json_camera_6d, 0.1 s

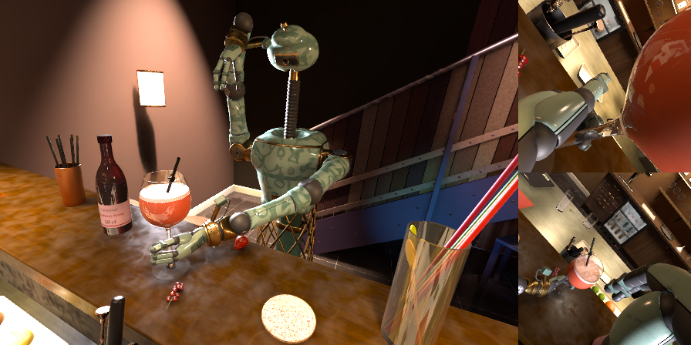R -79 -234 673, -4 95 31, -39 27 -88, 81, tips 13 -10 103, 18 89 104, 3 90 105. L -235 143 537, -97 -24 3, 20 -70 69, 0, tips 54 -80 67, 19 -49 73, 4 -50 77. Camera 388, 5 -95 -31
{"right": {"position": [-0.079, -0.234, 0.673], "rotation": [0.919, 0.162, -0.360, -0.392, 0.271, -0.879], "gripper": 0.081, "thumb": [0.013, -0.010, 0.103], "index": [0.018, 0.089, 0.104], "middle": [0.003, 0.090, 0.105]}, "left": {"position": [-0.235, 0.143, 0.537], "rotation": [0.148, -0.675, -0.723, 0.196, -0.696, 0.690], "gripper": 0.000, "thumb": [0.054, -0.080, 0.067], "index": [0.019, -0.049, 0.073], "middle": [0.004, -0.050, 0.077]}}

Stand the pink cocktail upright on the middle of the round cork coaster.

{"right": {"position": [-0.079, -0.234, 0.673], "rotation": [0.919, 0.163, -0.360, -0.392, 0.270, -0.879], "gripper": 0.081, "thumb": [0.013, -0.010, 0.103], "index": [0.018, 0.089, 0.104], "middle": [0.003, 0.090, 0.105]}, "left": {"position": [-0.241, 0.140, 0.543], "rotation": [0.147, -0.674, -0.724, 0.197, -0.697, 0.689], "gripper": 0.000, "thumb": [0.053, -0.081, 0.067], "index": [0.019, -0.044, 0.064], "middle": [0.004, -0.044, 0.067]}}
